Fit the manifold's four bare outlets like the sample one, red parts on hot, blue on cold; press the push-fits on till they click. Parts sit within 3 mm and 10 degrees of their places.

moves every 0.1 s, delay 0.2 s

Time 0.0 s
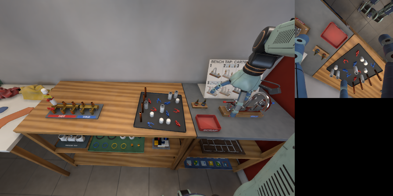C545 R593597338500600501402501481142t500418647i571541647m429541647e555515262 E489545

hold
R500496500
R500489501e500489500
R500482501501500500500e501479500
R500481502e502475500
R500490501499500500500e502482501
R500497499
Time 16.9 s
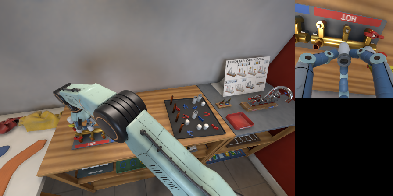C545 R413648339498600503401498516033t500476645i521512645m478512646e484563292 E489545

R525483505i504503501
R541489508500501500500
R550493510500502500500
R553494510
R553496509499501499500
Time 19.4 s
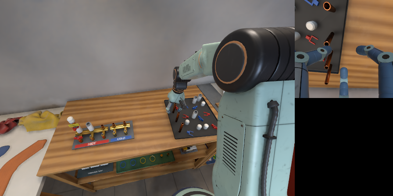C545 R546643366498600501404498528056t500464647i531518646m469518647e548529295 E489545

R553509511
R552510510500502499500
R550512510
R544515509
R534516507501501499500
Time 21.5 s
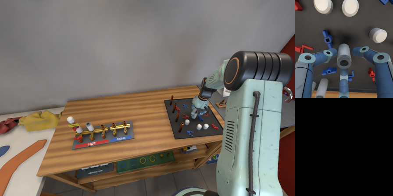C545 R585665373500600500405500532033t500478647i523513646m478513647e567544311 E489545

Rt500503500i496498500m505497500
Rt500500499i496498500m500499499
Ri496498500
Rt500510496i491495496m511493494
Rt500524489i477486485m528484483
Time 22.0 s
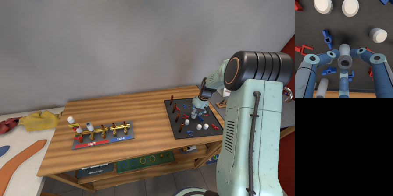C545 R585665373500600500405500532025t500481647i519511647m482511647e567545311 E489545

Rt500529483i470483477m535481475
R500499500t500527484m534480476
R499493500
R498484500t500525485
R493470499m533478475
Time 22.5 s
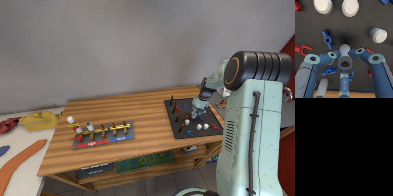C545 R585665373500600500405500532020t500485646i517509646m483511646e566544310 E489545

R486459497
R476457495t500527484i468484477m534477473
R467461494t500530480i465482472m538476468
R460468493t500533477i462480467m540474462
R455472492t500534476i461479465m542474460
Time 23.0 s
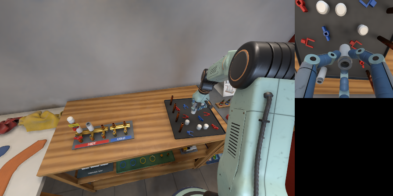C545 R578649372500600501405500532020t500485646i516509645m483511646e562535303 E489545

R453479491
R452484491
R450487491t500532478i463481468m540474463
R449489490
R449492490t500529481i465483473m538475468
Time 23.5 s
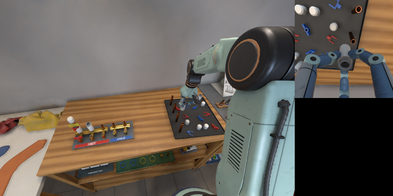C545 R554635367500600501405500532019t500485646i516509645m483511646e551527293 E489545

R449493491t500532478i463481468m541474463
R447496491499501501500t500533476i461480466m542473460
R447497490
R448499490t500531480i464482471m539475465
R448500490t499533477i462480466m542474461
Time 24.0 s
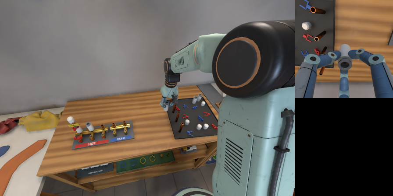C545 R523630361500600500406500533019t500485646i516509645m483511646e540525288 E489545

R448501490m542473460
R447502491
R447503491500500500500
R448504490
R448504490t499531479i463481469m540475464
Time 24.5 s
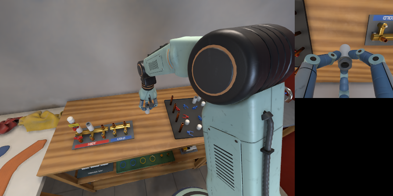C545 R494631356500600500406500533019t500485646i516510645m483511646e529528288 E489545

R448505490t499532478i463481468m540474463
R448507490t499529481i466483473m538476468
R448508491t499532478i463481468m541474462
R448509491t499533477i462480466m543473459
R449509490t499530480i464482471m540475464
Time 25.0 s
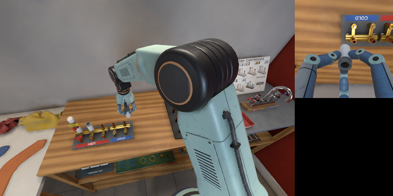C545 R468633351501600500406501533020t500485646i515510645m482511647e518533290 E489545

R449511490t499530480m539475466
R452512491t499530480
R457513492t499533477i462480466m543473459
R465513493t499533477
R477511496t499531479i464481469m541475463
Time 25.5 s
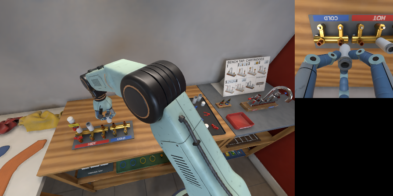C545 R438639345501600500406501533020t500485646i515510645m482510647e499547293 E489545

R488508498t499531479
R495505499t499531479i464481470
R499502500t499526484i469484477m536478471
Rt499524486i472486480m534479474
Rt499524486m535478473
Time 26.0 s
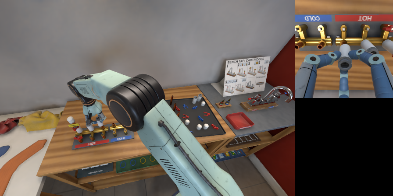C545 R429644343500600500406500533020t500485646i515510645m482510647e494552293 E489545

Rt499524486
R502501499503500500500t499524486
R503503498505500499500t499524485m535479472
R502504498t499524486i472486481
R500505499t499524486m536479472
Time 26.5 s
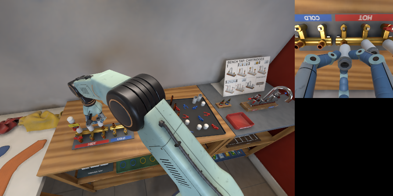C545 R429644343500600503406499533020t500485646i515510645m482510647e494550292 E489545

R500506500t498524486
R501506500t498524486
R501506500t498524486
R500506500t498524486
R500506500t498524486m536478471
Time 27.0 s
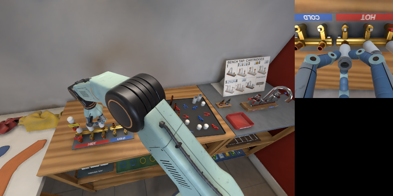C545 R430647342501600504406499533020t500485646i515510645m482510647e494551292 E489545

R500506500t498524486
R500505500t498524486
R500505500t498524486
R500506500t498524486
R500506500t498524486
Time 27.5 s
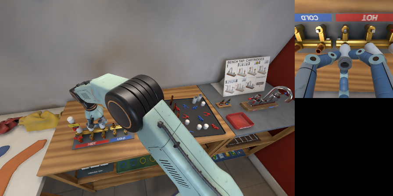C545 R430650342501600504406499533020t500485646i515510645m482510647e493552293 E489545

R500505500t498524486
R500506500t498526484i471485479m538478468
R500509500t498529482i467483475m541476463
R500511500t498531479i464481471m544475458
R500513500t498533477i463480468m544474455
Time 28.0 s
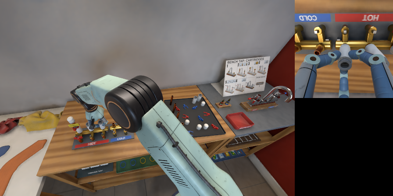C545 R429652343500600504406499533020t500485646i515510645m482510647e492553293 E489545

R500515500t500534476i463478466m542475461
R500516501
R500518501
R499501501
hold
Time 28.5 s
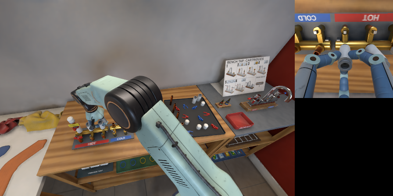C545 R429653343500600505406498533019t500486645i515509644m482511646e492553294 E489545

R499502501500500500500
R500502501
hold
hold
R500499501
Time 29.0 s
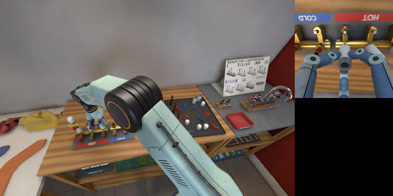C545 R430652343500600505406499533019t500485646i515509644m482510646e493553293 E489545

R500496501
R500496501
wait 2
Rt500519490i478487487m525485485
R500497501t500499500i499500500m501500500
Rt500498500i501501500m498501500
R501497500t500496499i503502499m497502499
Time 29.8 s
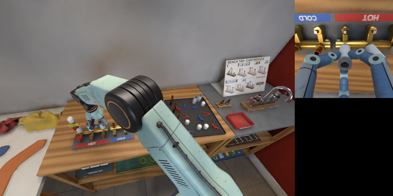C545 R430652342501600505406499533020t500485646i516509645m482511647e493553293 E489545

R501491500t500489499i508505499m492505499
R501485500t500480500i517509500m485508499
R504480501t500484501m489506500
R510479504i507504501m494503500
R525483511t500498500
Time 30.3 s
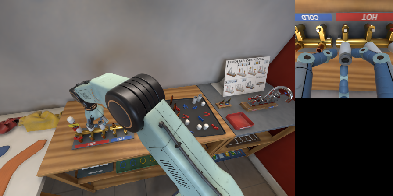C545 R430647343500600505406499533048t500469646i528516645m472517646e495550292 E489545

R540489516
R548493519499500500500
R551495520
R550497521
R550498520
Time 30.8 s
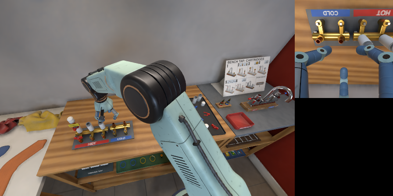C545 R449640350500600504406498533056t500464646i531518646m468518646e507541293 E489545

R551498520499500499500
R552499521
R551500521
R550500521500500500500
R550500520
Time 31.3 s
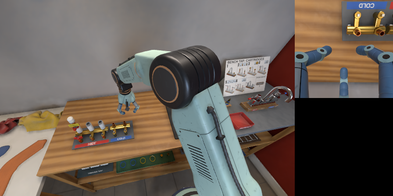C545 R477639362500600503406499533056t500464646i531518646m468518646e521536296 E489545

R551500520
R552501521
R551501521499500499500
R551502520
R550503520
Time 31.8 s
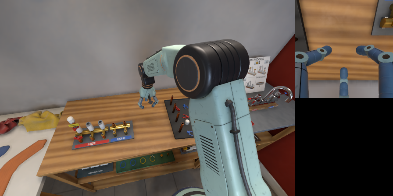C545 R505639373500600503406499533056t500464646i531518646m468518646e533535301 E489545

R551503521500500500500
R550503521
R551503521
R550504520
R551504521
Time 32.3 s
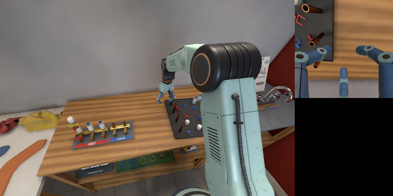C545 R533641384499600501405499533056t500464646i531518646m468518646e544539307 E489545

R551505521
R551506521500500500500
R551507521
R550508521500500499500
R551509520
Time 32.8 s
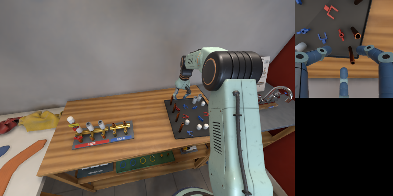C545 R558643395499600501405499533056t500464646i531518646m468518646e554546314 E489545

R550510520500500500500
R549512520
R544516518
R534517514500500499500
R521515509
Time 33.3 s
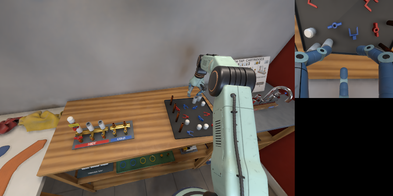C545 R588649407499600500405499532056t500464646i531518646m468518646e570568325 E489545

R510512504
R503507501
hold
R500500500
hold
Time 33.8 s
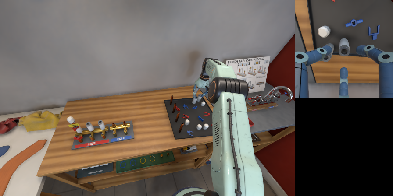C545 R596655410500600500405500532056t500464646i531518646m468518646e573576328 E489545

R500501500t500504500i497498500m504498500
R500506500
R500512500t500504500i497498500m504498500
R500518500t500504500i497498500m504498500
R499520500t500504500i497498500m504498500
R499517500t500504500i497498500m504498500
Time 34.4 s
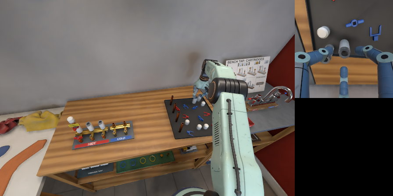C545 R596659410500600500405500533049t500468646i528516646m472516646e574578328 E489545

R500512500t500504500i497498500m504498500
R500506500t500504500i497498500m503498500
Rt500504500i497498500m503498500
Rt500504500i497498500m503498500
R500500500t500504500i497498500m503498500
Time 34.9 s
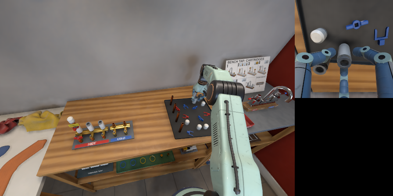C545 R596665410500600500405500532037t500474646i524514646m477513646e574580329 E489545

Rt500504500i497498500m503498500
Rt500504500i501501500m504498500
Rt500504500m504498500
Rt500504500m504498500
Rt500504500m504498500
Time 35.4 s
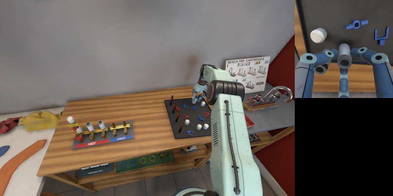C545 R596665410500600500405500532028t500480646i521512646m481511646e574580329 E489545

Rt500504500m504497500
Rt500504500m504497500
Rt500509496i488493496m511493494
Rt500517490i476486487m522487484
Rt500524484i468481479m530482475
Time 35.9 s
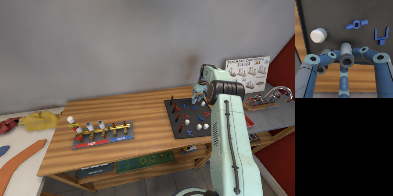C545 R596665410500600500405500532023t500485647i523513646m486509647e574580329 E489545

Rm529484477
R500499500t500522486
R500493500
R499485499
R491474496
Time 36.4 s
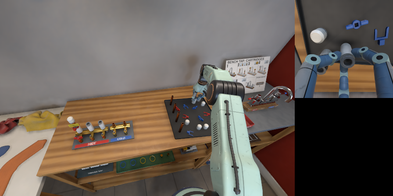C545 R596665410500600500405500532019t500487645i522512646m488507645e573579329 E489545

R481466492
R470464488t500523485i467481477m529484476
R462469484
R458475482t500526483i463479473m533482472
R455480481t500529479i460477468m536481467
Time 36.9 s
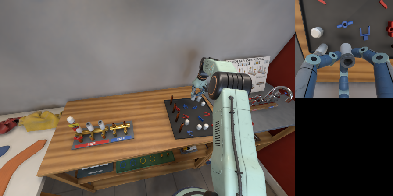C545 R586649406500600501405500533019t500487645i522512646m488507645e566561323 E489545

R454484480t500530478i459476466m537480465
R453487480
R452489480i459476465
R452491480
R452493480
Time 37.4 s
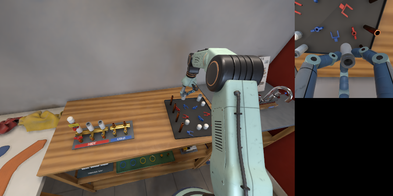C545 R561640395500600501405500532018t500488644i522513645m488507645e553545313 E489545

R452494480t500527481i460477468m535481468
R451494479
R452495479t500529479i459476465m537480465
R451497479t501526482i461478470m534482470
R451498480t501529479i459476465m537480465
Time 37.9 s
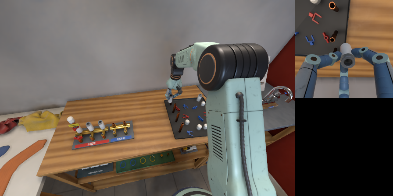C545 R534636384500600501405500533018t500488644i522513645m488507645e542537304 E489545

R452498480t501526482i461478469m534482470
R451499480t501529479i459476465m537481465
R451500479t501526482i461478469m534482470
R452501479t501526482
R452501480t501521486i466481476m529485477
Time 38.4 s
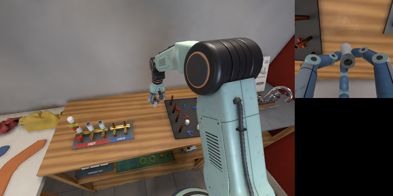C545 R510635374500600500405500533018t500488644i522513645m488508645e534534300 E489545

R452502480t501520488i468482478m528487479
R452503480t501520488
R451503480t501522487i466481476m530486478
R452504480t501520488i467482478m528487480
R453506480t501523485i464480474m531485475
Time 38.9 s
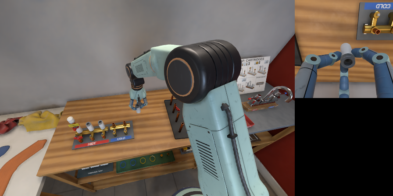C545 R481636361500600500405500533019t500487645i522513646m488508645e521535295 E489545

R452507480t501520488i467482478m528487480
R452508480t501520488
R458508482t501520488
R466509485t501522486i465481475m530486477
R476509490t501522486
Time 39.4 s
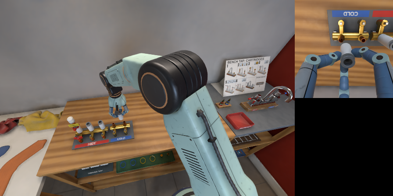C545 R455640350500600500405500532019t500487645i522513646m488508645e508540293 E489545

R487508495t501520488i467482478m528487480
R495505498t501520488i467482477
hold
hold
hold
